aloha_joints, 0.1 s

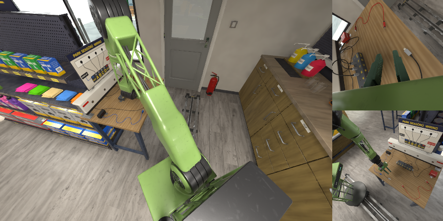R joints -6 46 126 -123 43 19, 826 -53 954, 54 -51 -67, -84 -42 -35, 27. Torso joints 734. Base. Camera 7 155 1652, 56 -33 -76, -51 -86 0
[-0.110, 0.795, 2.196, -2.154, 0.744, 0.328, 0.26, 0.734, 0.000, 0.000, 0.000]

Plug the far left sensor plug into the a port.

[-0.098, 0.820, 2.231, -2.254, 0.819, 0.271, 0.26, 0.734, 0.000, 0.000, 0.000]
